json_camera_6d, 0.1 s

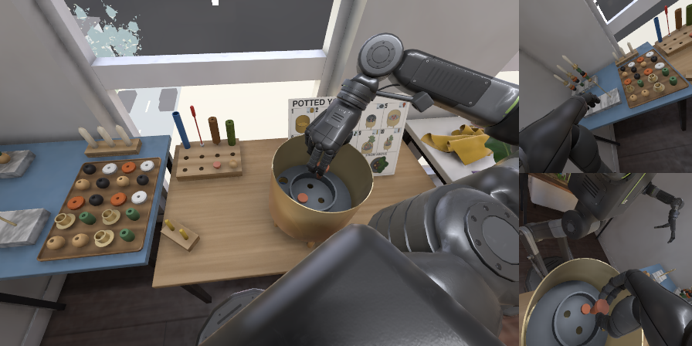R 145 -18 493, -3 60 80, -70 56 -44, 19, tips 14 30 124, 24 64 125, 6 63 125, -10 43 56, -22 42 51. L -547 208 254, -1 60 80, 36 75 -56, 96, tips 14 31 112, 21 -124 112, 4 -125 113, -13 -125 110, -29 -121 89. Base. Head -36 52. Camera 675, 2 -60 -80
{"right": {"position": [0.145, -0.018, 0.493], "rotation": [0.715, 0.569, -0.407, -0.699, 0.560, -0.445], "gripper": 0.019, "thumb": [0.014, 0.030, 0.124], "index": [0.024, 0.064, 0.125], "middle": [0.006, 0.063, 0.125], "ring": [-0.010, 0.043, 0.056], "little": [-0.022, 0.042, 0.051]}, "left": {"position": [-0.547, 0.208, 0.254], "rotation": [0.932, -0.283, 0.226, 0.362, 0.746, -0.559], "gripper": 0.096, "thumb": [0.014, 0.031, 0.112], "index": [0.021, -0.124, 0.112], "middle": [0.004, -0.125, 0.113], "ring": [-0.013, -0.125, 0.110], "little": [-0.029, -0.121, 0.089]}, "base": [0.000, 0.000, 0.000], "head": [-0.629, 0.904]}

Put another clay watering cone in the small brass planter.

{"right": {"position": [0.166, 0.022, 0.524], "rotation": [0.774, 0.511, -0.373, -0.633, 0.609, -0.479], "gripper": 0.004, "thumb": [0.017, 0.056, 0.114], "index": [0.021, 0.050, 0.120], "middle": [0.006, 0.053, 0.120], "ring": [-0.010, 0.043, 0.056], "little": [-0.021, 0.042, 0.051]}, "left": {"position": [-0.547, 0.208, 0.253], "rotation": [0.932, -0.282, 0.226, 0.362, 0.746, -0.559], "gripper": 0.096, "thumb": [0.015, 0.031, 0.112], "index": [0.021, -0.124, 0.111], "middle": [0.004, -0.125, 0.113], "ring": [-0.013, -0.125, 0.110], "little": [-0.029, -0.121, 0.088]}, "base": [0.000, 0.000, 0.000], "head": [-0.627, 0.903]}
